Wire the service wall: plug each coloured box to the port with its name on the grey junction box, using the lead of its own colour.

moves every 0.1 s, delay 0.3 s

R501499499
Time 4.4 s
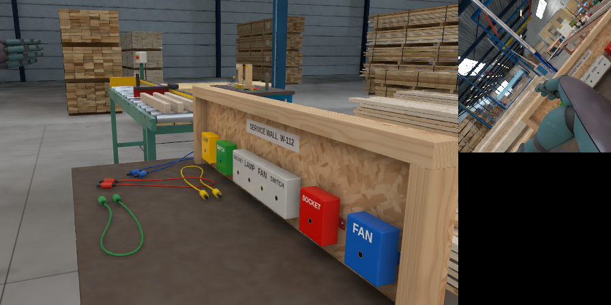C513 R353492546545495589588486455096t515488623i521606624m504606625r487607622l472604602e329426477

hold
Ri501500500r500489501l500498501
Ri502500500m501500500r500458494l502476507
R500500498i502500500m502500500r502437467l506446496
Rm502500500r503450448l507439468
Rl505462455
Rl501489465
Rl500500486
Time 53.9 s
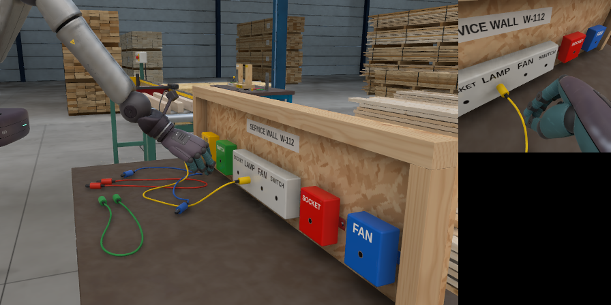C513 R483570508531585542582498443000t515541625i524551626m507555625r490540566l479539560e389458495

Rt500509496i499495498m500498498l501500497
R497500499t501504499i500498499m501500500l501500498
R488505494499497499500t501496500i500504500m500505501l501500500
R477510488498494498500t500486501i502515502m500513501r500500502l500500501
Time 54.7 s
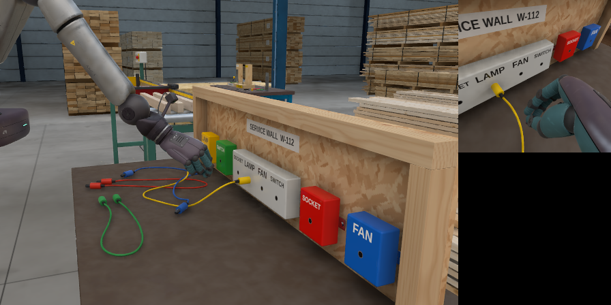C513 R479573505532585541583496445009t515536625i525560626m507561625r490540564l479539558e387459489

R465520485498490495500
R472518489498493496500
R483511494499496498500
R492505497
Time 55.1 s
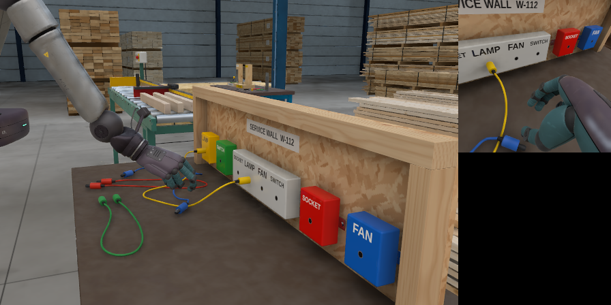C513 R466579499531585542589490456034t515522624i524571626m507571625r490540566l479539559e381464475

hold
hold
hold
hold
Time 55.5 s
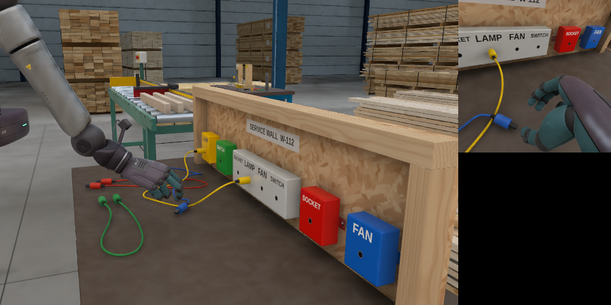C513 R459584496531585543591486462035t515522624i524572626m507571625r490540566l479539560e378468467

R506501514500503500500
R512504528500506500500
R515515536500507500500
R513525530499508500500
R507530518
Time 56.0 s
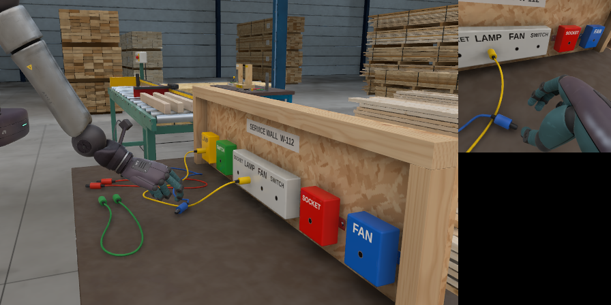C513 R460584497532585543591486460035t515522624i524572626m507571625r490540566l479539560e378468468

R503527508t500505500i500494499m500495500
R500520502
R499512500i500494500m500495500
R499506501t500504500i500496500m500495500
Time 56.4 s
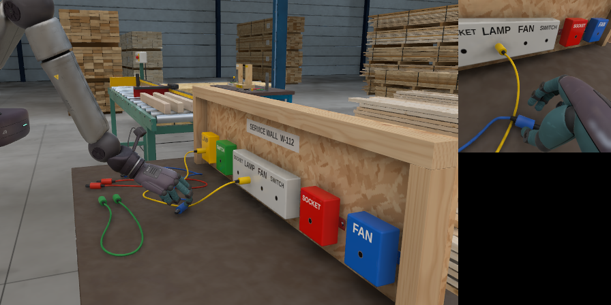C513 R465593507535585540587486453033t515523624i524571626m506570625r490540566l479539560e392474480

R499502500i500496500m500495500
Rt500503500i500495500m500495500
Rt499504500m500495500
Rt499499500i499495500m500495500
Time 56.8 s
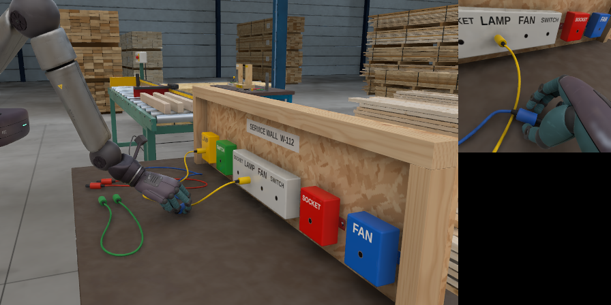C513 R465597507535585540587486453022t516528624i524564625m506564625r490540566l479539560e393477480

Ri499495500m500500499
Ri500495500
Rt500511498i499497499m499495498r500500499l500500499
Rt501521494i498493497m499490497r500500497l501500497
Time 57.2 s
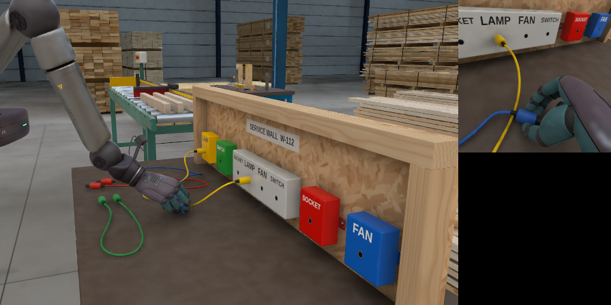C513 R465597507535585539587486453017t516528625i524559626m507560626r490540566l479539560e393477480

R499499501t502528490i498489495m499487495
R499493499500497500500i498488495r500500497l501501497
R499485498501493500500m499487494r500500497l501501497
R500482496501487499500t500518494i498491497m500490496
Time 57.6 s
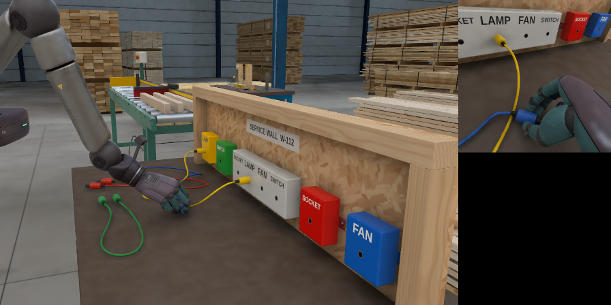C513 R465597507535585539587486453014t516530624i523559626m506560625r490540564l479539558e393477480

R500484495501482499500r500500497l500500498
R501488494500479500500t500519494l500500498
R500490493500478500500t501521493i498489496m499488495r500501497l500500498
R499493495501480501500t501524491i498488495m499487494l500501498
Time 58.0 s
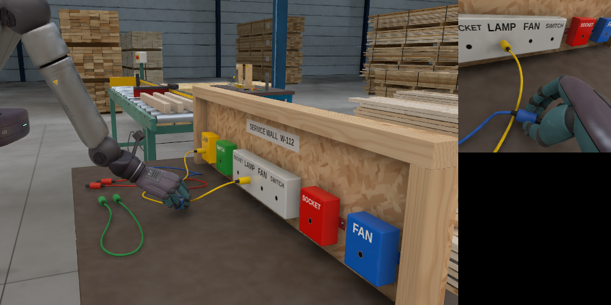C513 R465593507531585543591486462014t516531624i524559626m506560625r490540561l479540555e390475476

R499496494500484500500t501525491m499486494r500501498e446564435
R501497494499487500500r500501498l500501499e437593437
R503493489499488499500t501524491i498489496m499488494l500501499e432616449
R503491485500485499500t500518494i498493497m499490495r500501499
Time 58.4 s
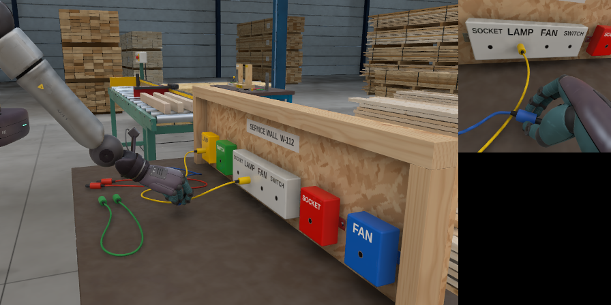C513 R464590506517585550598487488013t516531624i524558625m507559625r490541557l479541552e374487454

R502490484500481499500r499501499
R501493487501477499500m499490496
R500496490501476499500i499492497
R500499490501476499500r500501500
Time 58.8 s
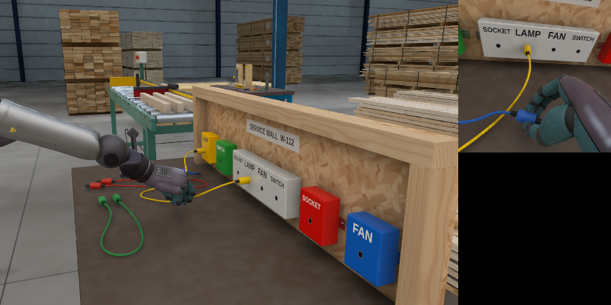C513 R465589502510585551599487501014t516530624i523558625m506559625r490542556l478542551e358516441

R500500491500477499500
R500501491500477500500e525514515
R501502491500477500500
R501504491500477500500
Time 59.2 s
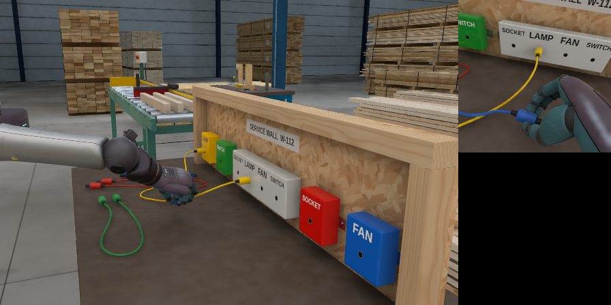C513 R465588498497585553595486528014t516530624i524558625m506559625r490543556l478542551e355535444

R501505492500477500500
R501507493500477500500
R501508494500477500500
R501508496500478500500
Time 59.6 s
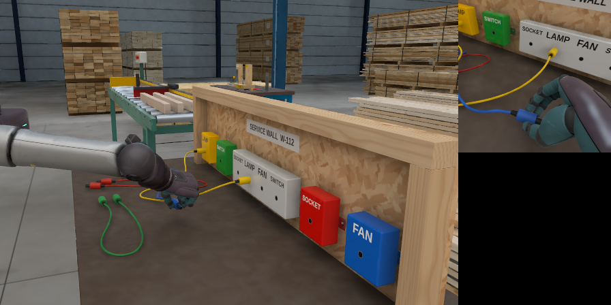C513 R465589494483585550584486553014t516530624i524558625m506559625r490543556l478542551e364539449

R500509497500481500500
R499513498500487500500
R499515498500492500500
hold
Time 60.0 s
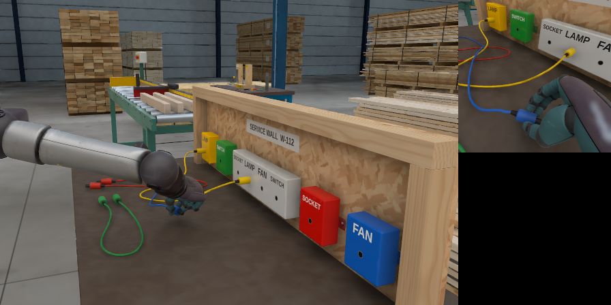C513 R466592491469585543565486575014t516530624i524558625m506559625r490543556l478542551e381537460

hold
R498500500499500500500
hold
hold
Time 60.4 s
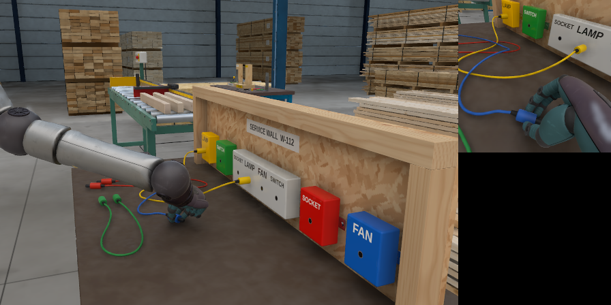C513 R466596491466584541560486579014t516530624i524558625m506559625r490543556l478542551e386537465

Rm499489495
Rt500515496i499493498m500491496
Rt500506498i500497499m500496498
Rt500499500i500501500m500501500
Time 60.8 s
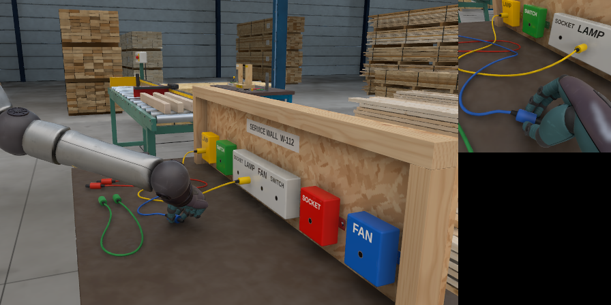C513 R465596491466585541560486579014t516530624i524558625m506559625r490543556l478542551e385537465

Rt500498500i500503500m500503500
Rt500496500i500505500m500505500
Rt499491500i500512500m500512500r500498503l500499503
Rm500510500r500497504
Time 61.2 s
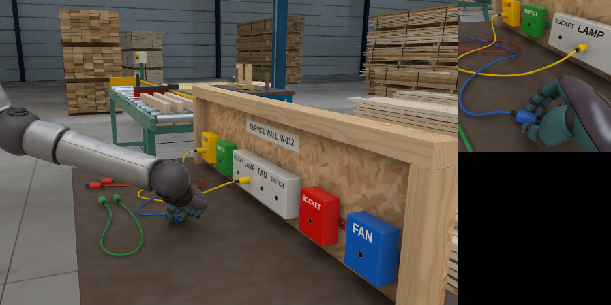C513 R465596491466585541560486579017t516528625i524560625m506561625r490543556l478542551e385537465

Rt499497500r500498507l501498506
hold
Rr500500504l500500503
Rt500501500r500500502l500500502
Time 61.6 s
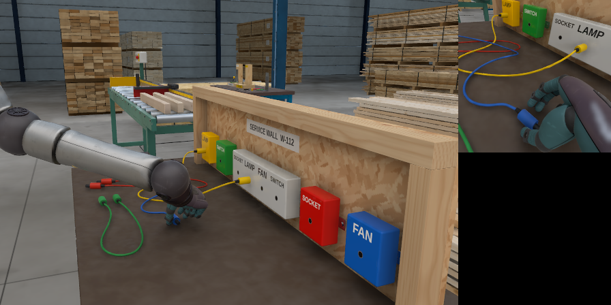C513 R465596491466585541560486579035t515521624i524571625m506571625r490541559l478541554e385537465

Rt500501500r500500502
Rr500500502
Rl501500501
hold
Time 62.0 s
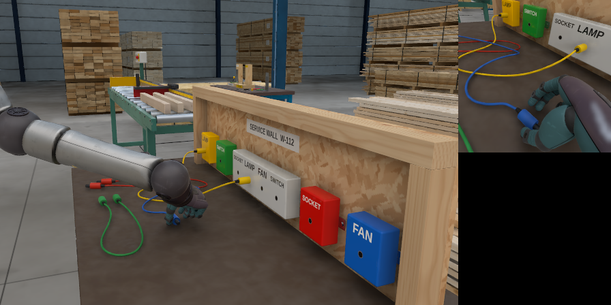C513 R465596491466585541560486579036t515521625i524572625m506572625r490540564l478540558e385537465

R499490501
R498479501500501500500
R498476501500506500500e482496482
R497482501500513500500
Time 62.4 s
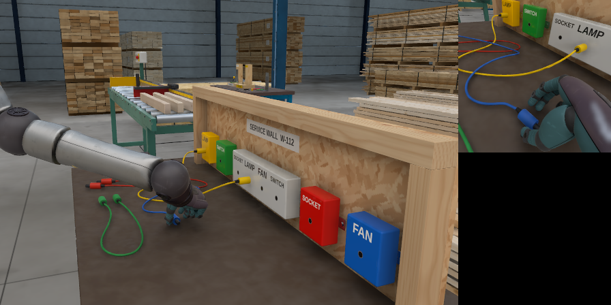C513 R465596491466585541560486579035t515522625i524572625m506572625r490540566l479539559e385537465

R496489500500519500500
R496493500500522500500
R496495500501523499500
R496496501501524499500
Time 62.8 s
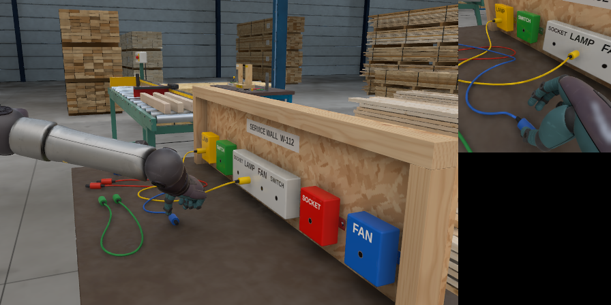C513 R465590491469585543567487573035t515522625i524572625m506572625r490540566l479539559e380536459

R496495501500524499500e459504480
R496495501500524500500e462502483
R496495501500524500500
R496496501500524500500
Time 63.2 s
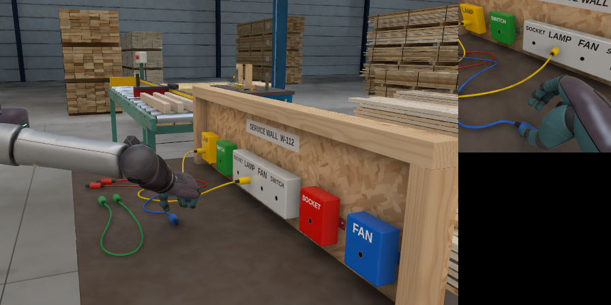C513 R465588491483585550584486552035t515522625i524572625m506572625r490540566l479539559e366538450

R495495502500524500500
R495495502500524500500
R495496502500525500500e482466486
R496496502500524499500
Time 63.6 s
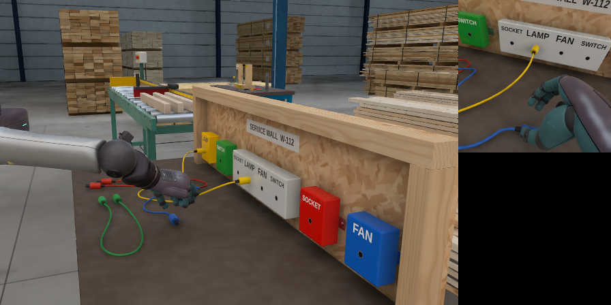C513 R464587491497585553595486526035t515522625i524572625m506572625r490540566l479539559e354537444

R496496503500520499500
R497497502500515499500
R498498502500512500500
R496502507501509501500e541416520
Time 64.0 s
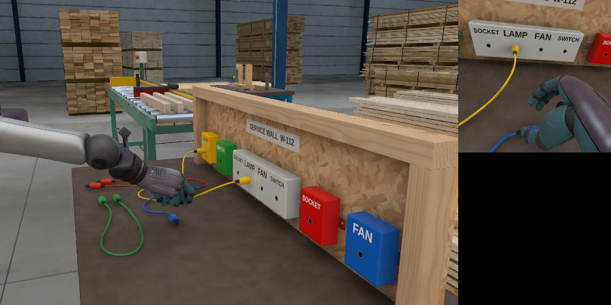C513 R463586491513585551599486498035t515522625i524572625m506572625r490540566l479539559e348526439

R495500507501508501500e560396543
R496496502501512500500e566397562
R498492497500517499500e559416568
R498492496499521499500
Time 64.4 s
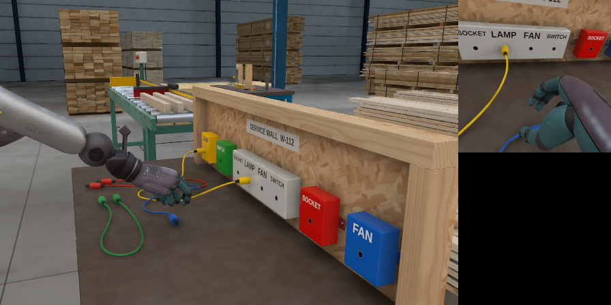C513 R463586493519585550598487485035t515522625i524572625m506572625r490540566l479539559e355504440

R497494498498523500500
R495497500498524500500
R495498502499524500500
R494499503499524500500
